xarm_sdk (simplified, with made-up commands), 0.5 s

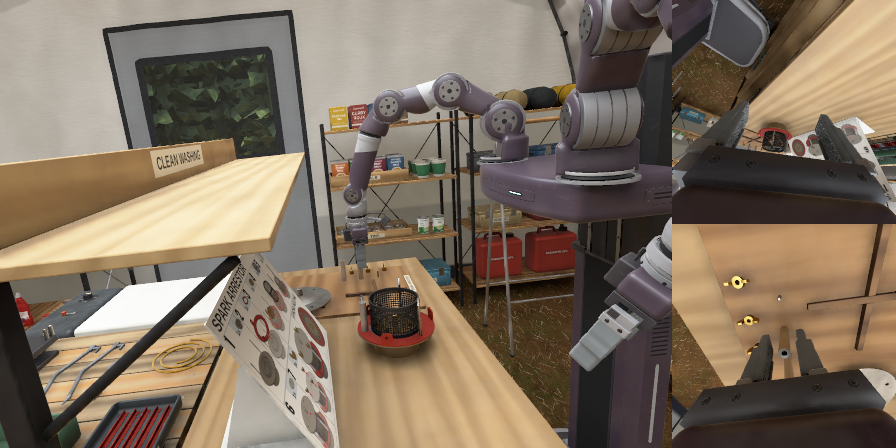R 461 -318 846, 0 -1 -100, -2 100 -1, 34. L 212 436 968, 24 -43 -87, 86 50 -1, 94. Base. Camera 554 886 1271, -2 -97 -23, -99 5 -10
right.set_servo_cartesian([460.7, -317.5, 846.1, -179.7, 0.1, -179.1])
right.set_gripper_position(308)
left.set_servo_cartesian([211.8, 436.2, 967.9, -179.5, 29.2, 120.4])
left.set_gripper_position(850)
base.move(0.0, 0.0, 0.0)

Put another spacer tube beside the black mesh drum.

right.set_servo_cartesian([461.3, -317.0, 856.2, -179.7, 0.0, -179.1])
right.set_gripper_position(1)
left.set_servo_cartesian([212.2, 436.2, 967.8, -179.5, 29.2, 120.4])
base.move(0.1, -0.1, 0.0)
